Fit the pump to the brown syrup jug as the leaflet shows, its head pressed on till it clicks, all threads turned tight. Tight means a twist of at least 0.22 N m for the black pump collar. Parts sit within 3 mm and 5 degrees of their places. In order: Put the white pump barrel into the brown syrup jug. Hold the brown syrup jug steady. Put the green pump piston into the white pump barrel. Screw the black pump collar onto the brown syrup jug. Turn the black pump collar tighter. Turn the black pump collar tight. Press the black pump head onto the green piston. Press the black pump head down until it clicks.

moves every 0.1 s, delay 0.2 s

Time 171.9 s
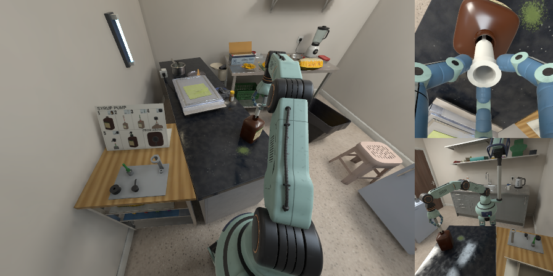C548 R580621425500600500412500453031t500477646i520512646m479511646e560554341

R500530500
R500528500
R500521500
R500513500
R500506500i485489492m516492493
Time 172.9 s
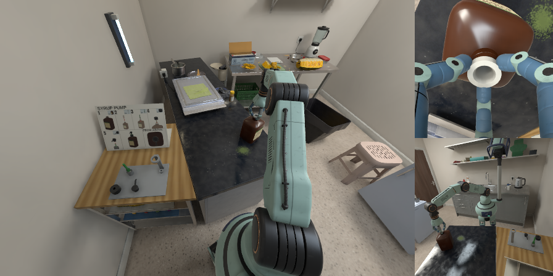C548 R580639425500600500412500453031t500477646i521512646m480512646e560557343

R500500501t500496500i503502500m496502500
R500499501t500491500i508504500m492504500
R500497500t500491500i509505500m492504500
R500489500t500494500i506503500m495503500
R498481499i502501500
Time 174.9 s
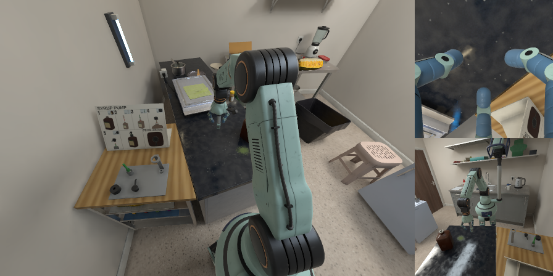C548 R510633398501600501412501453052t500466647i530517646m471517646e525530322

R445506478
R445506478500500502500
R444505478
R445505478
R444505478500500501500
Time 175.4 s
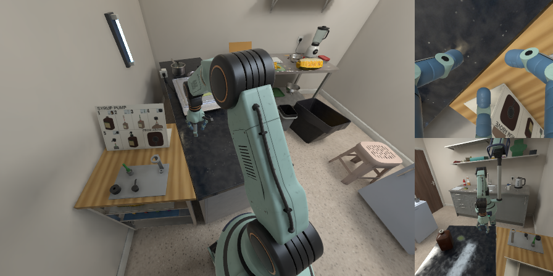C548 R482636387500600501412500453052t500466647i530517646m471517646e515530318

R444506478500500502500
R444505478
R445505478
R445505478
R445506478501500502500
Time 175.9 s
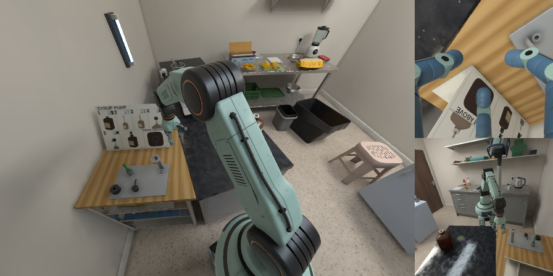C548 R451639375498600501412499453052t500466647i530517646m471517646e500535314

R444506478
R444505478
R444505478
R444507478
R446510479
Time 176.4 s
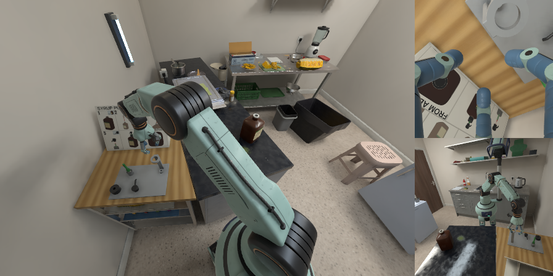C548 R417642362497600502412498453052t500466647i530517646m471517646e481548310

R448513480
R453516482
R464515486
R476511491
R489504496
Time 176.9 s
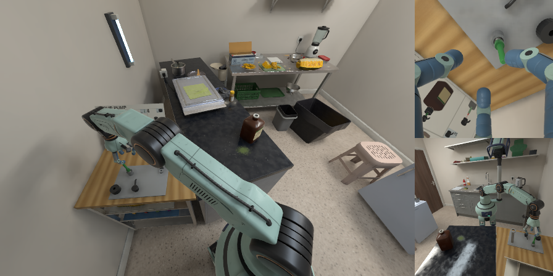C548 R392647352497600502412498453052t500466647i530517646m471517646e467568307

R497501499
R500500501
hold
hold
hold
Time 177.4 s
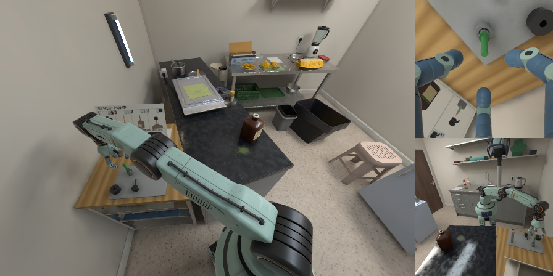C548 R386650350496600502412498453052t500466647i530517646m471517646e463579306

R500508499t500512500i490494500m510495500
R500517499
R500522499t500512500i490494500m510494500
R500523500t500502499i497499499m503498499
R500521500499500499500t500506498i492496497m508495497
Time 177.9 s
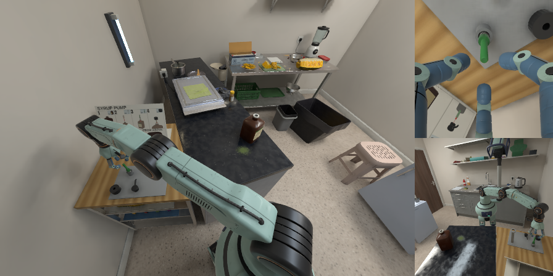C548 R386655350496600502412498453034t500476647i522513647m478513647e463580306

R500518500t500502500i499499500m501499500
R499510500500500500500t500506498i493496498m507496498
Rt500509496i490494495m510494495
R500500500t500501500i499500500m501500500
Rt500503500i496498499m504498499
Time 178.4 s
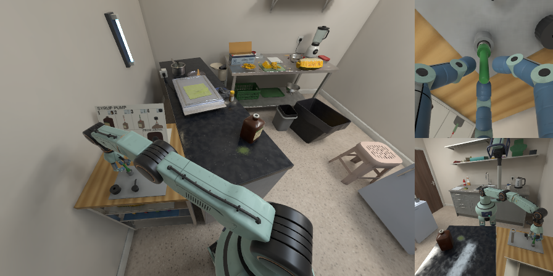C548 R386664349497600501412498453015t500484644i513508644m487508644e462587306

Rt500496503i504502503m497502503
Rt500503499i495497499m505497499
Rt500501502i501500503m499500503
Rt500502501i500500502m501500502
Rt500497501i500500502m500500502
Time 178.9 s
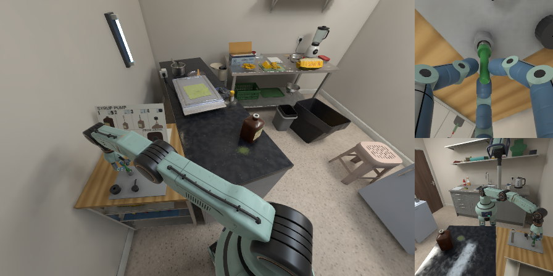C548 R386664349497600501412498453010t500486645i511506644m490506644e462587306

Ri497498501m503498501
Rt500497500i496498500m504497500
Ri496497500m504497500
Ri495497500m505497500
Ri498499499m502499499
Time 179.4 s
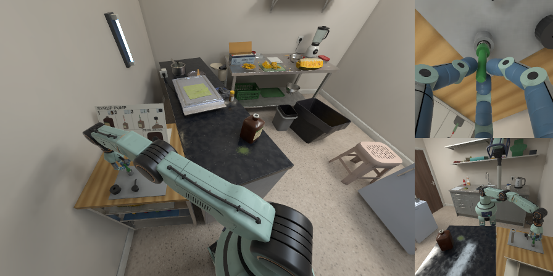C548 R386664349497600501412498453010t500483646i510506647m491505647e462587306

Rt500506498i492496495m508496495
Rt500511495i487493491m513493491
Rt500514493i485491489m516491489
Rt500512494i486491490
Rm514491490
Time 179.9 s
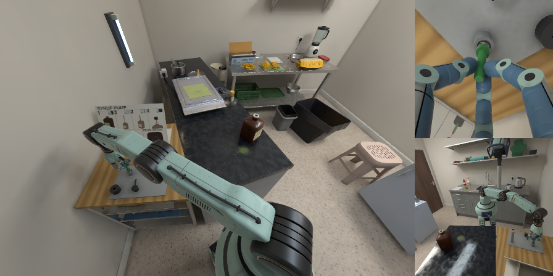C548 R386664349497600501412498453005t500484646i507504646m494504646e462587306

Ri487491491
hold
R500498500
R500489500
R501478500
R507466502
R515458505t500512494i488490491m513491491
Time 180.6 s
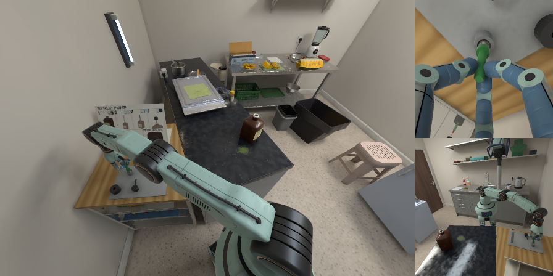C548 R386662350497600501412498453004t500484646i507504646m494504646e462585306

R527455510
R538455515
R544457517
R546459518
R549464519
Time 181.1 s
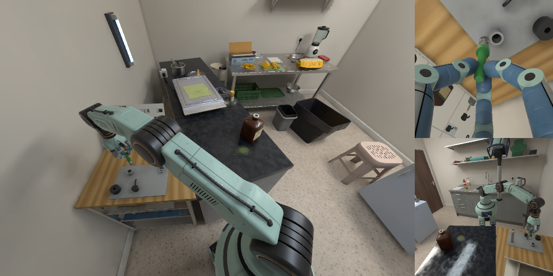C548 R396640354497600502412498453004t500484646i507504646m494503646e471561307

R552471521
R555481522m512490491
R558489523
R558493523
R559494523
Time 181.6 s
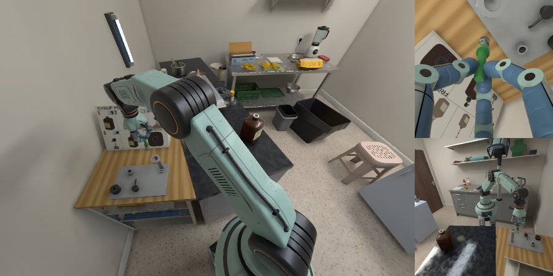C548 R424623364496600502412497453004t500484646i507504646m494503646e490537308

R558495523
R558495523
R558495523501500498500
R559495524501500497500t500513494i489490492
R558495524
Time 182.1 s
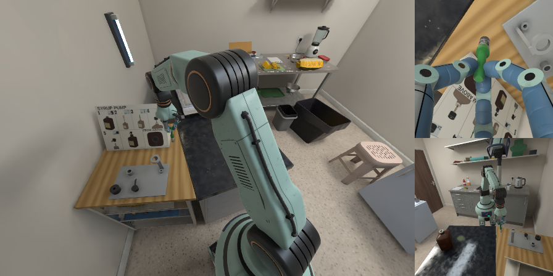C548 R459619378497600502412498453004t500484646i507504646m494503646e510526310

R558496523500500498500
R558495523501500498500
R558495523501500498500
R558495523501500498500
R558495523
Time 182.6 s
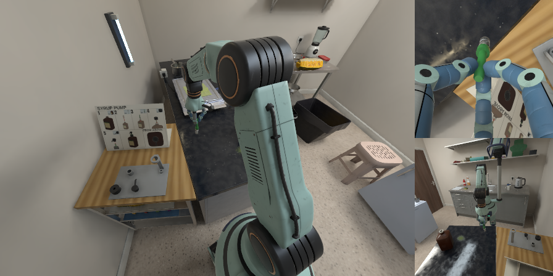C548 R488617389499600502412500453005t500484646i507504646m494503646e520524312

R558495524501500498500
R558496524
R558495524501500498500t500513493i489489492m511490492
R559495523500501497500
R559495523
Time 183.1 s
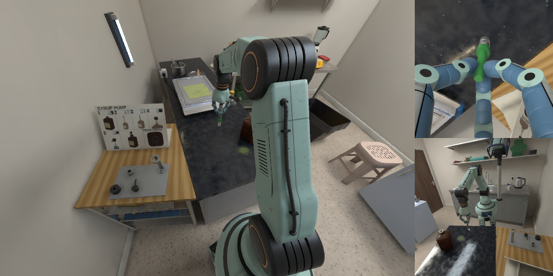C548 R524614403501600504412503453005t500484646i507504646m494503646e534526319

R557496523501500499500
R558496523
R558496523
R556497523
R552498522
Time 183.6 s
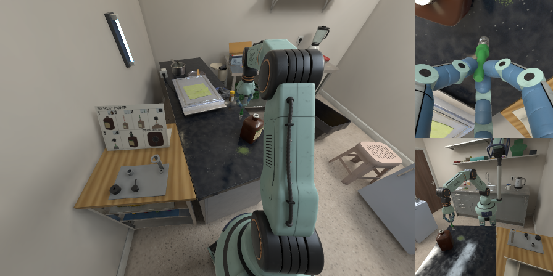C548 R553612415503600504412505454005t500484646i507503646m494503646e545532327

R540499516
R527500510
R513500505
hold
R500500500
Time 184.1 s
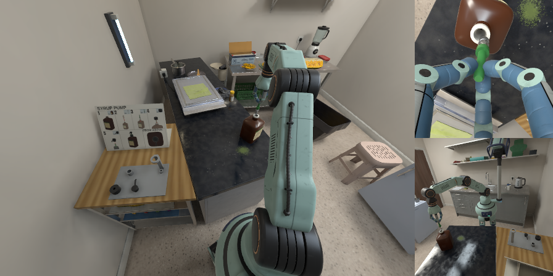C548 R577611424503600504412505454005t500484646i507503646m494503646e557546336

Rt500514493i490490492m510491492
R500501500
R500506501
R499511502
R499513501
R500513500
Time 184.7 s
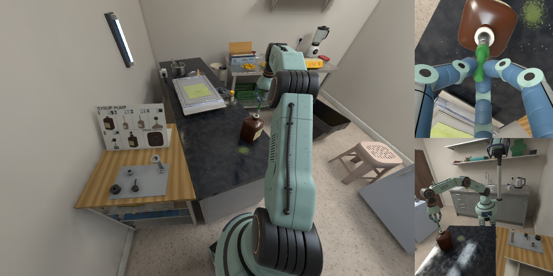C548 R579612425504600504412505454005t500484646i507503646m494503646e557547337

R500515500
R500519501
R500521501
R500521500
R500521500
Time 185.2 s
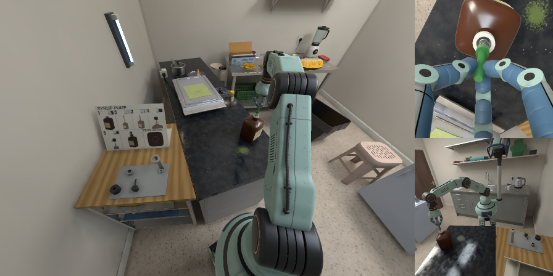C548 R578620425504600504412505454005t500484646i507503646m494503646e557548338

R499521500
R499517500
R500511500i491489493m509491493
R500506500
hold
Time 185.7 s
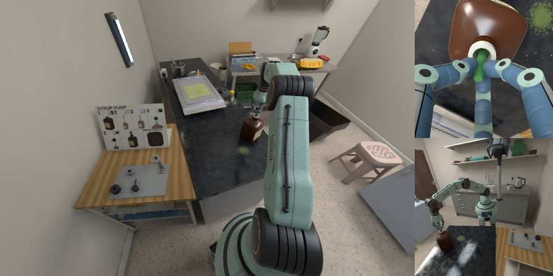C548 R578632425504600504412505454005t500484646i507503646m494503646e557550339

hold
Rt500507497i495494497m505495497
R501500500t500501500i499500500m501500500
R501499500t500498500i502501500m498501500
R500498500t500496500i504502500m496502500
R500490500t500489500i513507500m486508500
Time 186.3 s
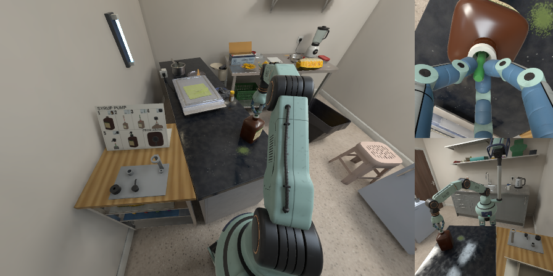C548 R578632425504600504412505454007t500483646i508504646m493503646e557550339

R498480499t500476500i524514500m476514500
R490473495t500476500i525515500m474516500
R479472490500499500500t500486500m482511500
R464483482499498500500
R451495475499497500500t500501500
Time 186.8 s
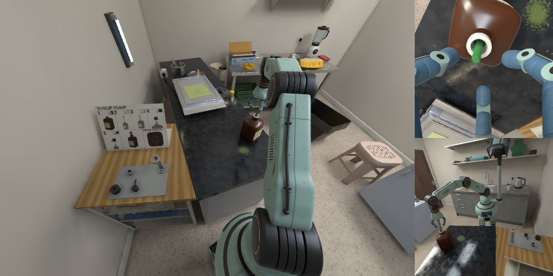C548 R575623424504600505412506454058t500459647i530517647m470517646e556547337

R446502472
R446504472500498500500m499501500
R446506472500497500500
R446508473499497500500
R446508473499498500500
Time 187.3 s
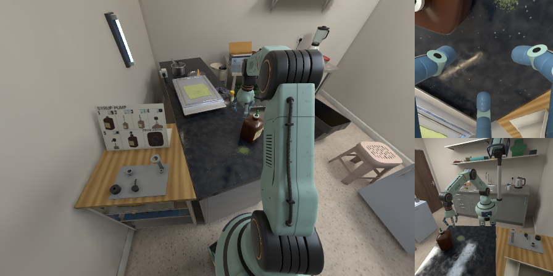C548 R545622409504600505414506449068t500458646i536521646m464521646e541529324

R446508473499498501500
R446508472499497501500
R447508473499497500500
R446508473500497500500
R446508473500497501500
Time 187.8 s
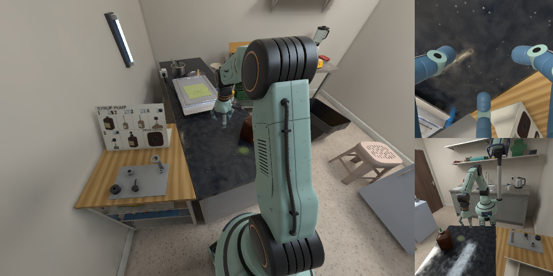C548 R519626395504600504417506445068t500458646i536521646m464521646e531524317

R446508472499498501500
R446508473499498502500
R446508473499497502500
R447508473499497502500
R446508473499497502500
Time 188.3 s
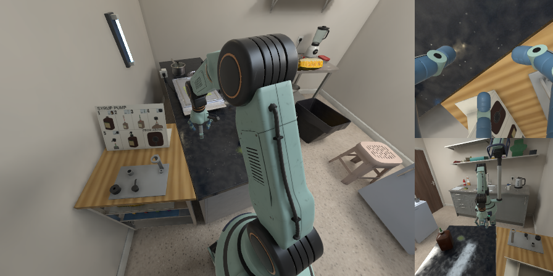C548 R489631381503600504419505441068t500458646i536521646m464521646e520523311

R446508473
R446509473499498502500
R446509473499497502500
R446508473499497502500
R446508473499497502500
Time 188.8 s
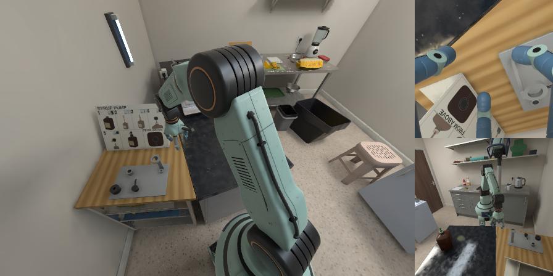C548 R456636364501600503423503437068t500458646i536521646m464521646e504527307

R446508473499497502500
R446508473
R447508473500498502500
R446509473500497502500
R447511473499497502500
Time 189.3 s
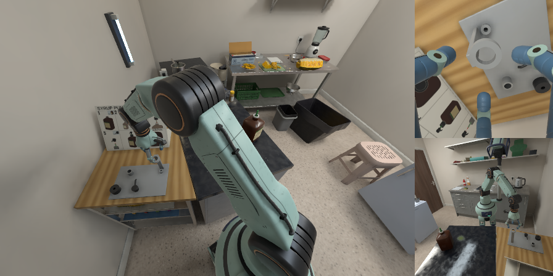C548 R426640349499600502425501433068t500458646i536521646m464521646e488535303

R447514474499497502500
R449521475
R452527476500498501500
R455534478500497501500
R458538479
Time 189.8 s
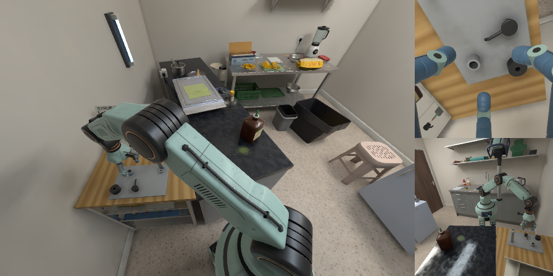C548 R400648337498600501428499430068t500458646i536521646m464521646e474548300

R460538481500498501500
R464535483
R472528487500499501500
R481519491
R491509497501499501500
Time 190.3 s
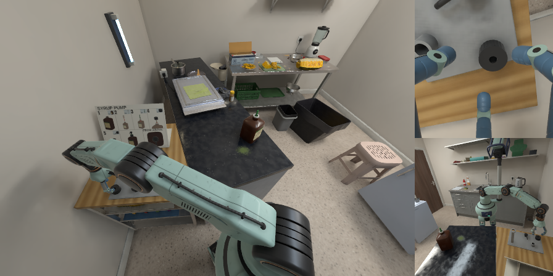C548 R378668325498600501431499427068t500458646i536521646m464521646e457582294

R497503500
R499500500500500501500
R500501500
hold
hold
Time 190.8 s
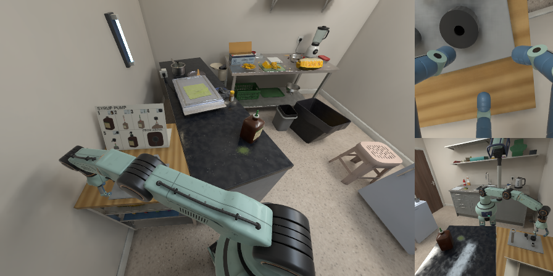C548 R375671324497600501432499427068t500458646i536521646m464521646e456587294

hold
R506499503500496500500t500502500i497499500m502499500
R514499507500493500500t500507499i492496499m508495499
R522499512500489499500t500502500i497498500m503498500
R527500515500486497500t500508498i491495498m509495498
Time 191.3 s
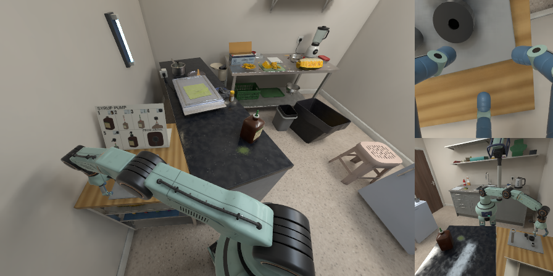C548 R377671325497600501435499424066t500459646i535520646m464521646e457584294

R524500513499487497500t500499501i502501501m498501501
R516500509499491498500
R509500505500495499500t500496501
hold
hold
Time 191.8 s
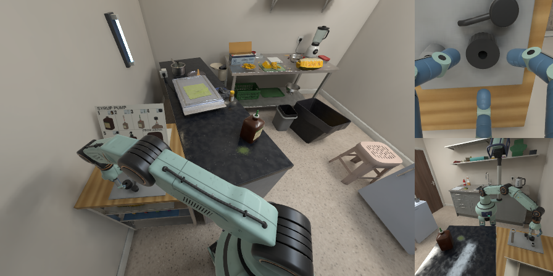C548 R388671331500600500451500413060t500462647i533519647m467519647e461573299

hold
R499506500i499500500m501500500
R499514500t500505499i493496498m507496498
R499520500t500503500i498499500m502499500
R499521501t500507499i492495498m508495498
R499519500t500500501i502501501m498501501
